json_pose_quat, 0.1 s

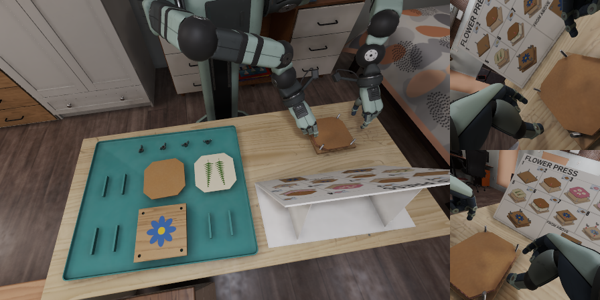R 470 196 69, 3 49 -87, 100 -7 -1, 30, tips 12 10 104, 12 68 105, 5 37 62, -9 34 55. L 482 360 72, 2 12 -99, -100 7 -1, 30, tips 13 -10 105, 12 -69 106, 5 -36 62, -9 -34 55. Base. Camera 806 -166 619, -51 9 -85, 24 97 -4
{"right": {"position": [0.470, 0.196, 0.069], "rotation": [0.175, -0.707, -0.660, -0.183], "gripper": 0.030, "thumb": [0.012, 0.010, 0.104], "index": [0.012, 0.068, 0.105], "middle": [0.005, 0.037, 0.062], "ring": [-0.009, 0.034, 0.055]}, "left": {"position": [0.482, 0.360, 0.072], "rotation": [0.047, -0.682, 0.729, 0.038], "gripper": 0.030, "thumb": [0.013, -0.010, 0.105], "index": [0.012, -0.069, 0.106], "middle": [0.005, -0.036, 0.062], "ring": [-0.009, -0.034, 0.055]}, "base": [0.000, 0.000, 0.000]}

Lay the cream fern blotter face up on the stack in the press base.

{"right": {"position": [0.472, 0.181, 0.068], "rotation": [0.170, -0.707, -0.662, -0.181], "gripper": 0.029, "index": [0.013, 0.068, 0.105]}, "left": {"position": [0.484, 0.343, 0.072], "rotation": [0.041, -0.682, 0.730, 0.033]}, "base": [0.000, 0.000, 0.001]}
